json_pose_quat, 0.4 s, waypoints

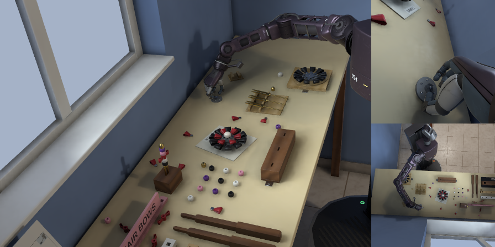R 481 -462 14, 0 0 -100, 91 41 0, 16, tips 14 20 91, 14 59 92, 5 37 63, -8 33 56, -18 33 50. Base. Camera 946 1152 1021, -16 -82 -55, -95 28 -13
{"arm": {"position": [0.481, -0.462, 0.014], "rotation": [0.002, -0.544, -0.839, 0.000], "gripper": 0.016, "thumb": [0.014, 0.020, 0.091], "index": [0.014, 0.059, 0.092], "middle": [0.005, 0.037, 0.063], "ring": [-0.008, 0.033, 0.056], "little": [-0.018, 0.033, 0.050]}, "base": [0.000, 0.000, 0.000]}

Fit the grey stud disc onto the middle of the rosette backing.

{"arm": {"position": [0.481, -0.461, 0.001], "rotation": [0.002, -0.544, -0.839, -0.001], "thumb": [0.014, 0.019, 0.090], "index": [0.014, 0.059, 0.091], "little": [-0.018, 0.033, 0.051]}}
